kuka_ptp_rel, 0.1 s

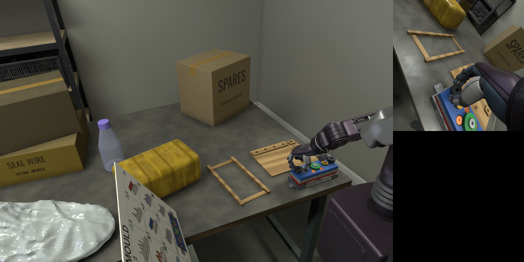R joints 119 45 -123 125 69 -42 54, 456 -69 75, 0 0 -100, 80 60 0, 25, tips 13 20 104, 20 56 105, 5 58 105, -9 34 55, -18 32 50. Torso joints 480. Base. Camera -256 405 741, 84 -14 -52, -20 -98 -7

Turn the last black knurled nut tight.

GRIP(20.6)
SET_thumb({thumb_x 0.1, thumb_y -2.9, thumb_z 0.2})
SET_index({index_x 0.0, index_y -2.5, index_z 0.0})
SET_middle({middle_x -0.8, middle_y -2.0, middle_z 0.0})
